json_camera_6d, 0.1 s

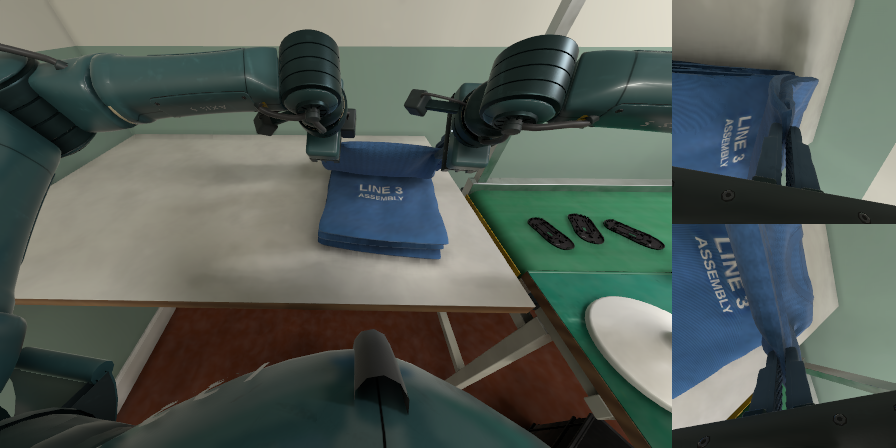R 199 -138 419, 10 -4 99, 9 -99 -5, 6. L -5 -159 439, 10 -3 99, 8 -100 -4, 6. Base. Head 8 44. Camera 393, 0 -72 -69
{"right": {"position": [0.199, -0.138, 0.419], "rotation": [-0.990, -0.098, 0.097, 0.094, -0.994, -0.050], "gripper": 0.006}, "left": {"position": [-0.005, -0.159, 0.439], "rotation": [-0.992, -0.084, 0.099, 0.080, -0.996, -0.043], "gripper": 0.006}, "base": [0.000, 0.000, 0.000], "head": [0.138, 0.767]}

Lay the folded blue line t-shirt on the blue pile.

{"right": {"position": [0.198, -0.121, 0.420], "rotation": [-0.990, -0.094, 0.102, 0.089, -0.994, -0.057], "gripper": 0.005}, "left": {"position": [-0.007, -0.142, 0.440], "rotation": [-0.992, -0.083, 0.098, 0.079, -0.996, -0.047], "gripper": 0.005}, "base": [0.000, 0.000, 0.000], "head": [0.140, 0.767]}
